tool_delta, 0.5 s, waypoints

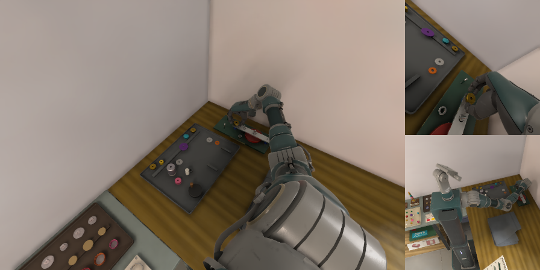R 165 626 641, 0 100 1, -82 0 57, 26, tips 15 27 124, 24 69 125, 7 68 125, -10 40 66, -21 39 59. Base. Head -46 48. Camera 682, 0 75 67, 100 0 0

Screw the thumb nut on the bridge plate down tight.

R499500500499500466480t501511497i499494498m500494498r500500496l501501496 B500500500
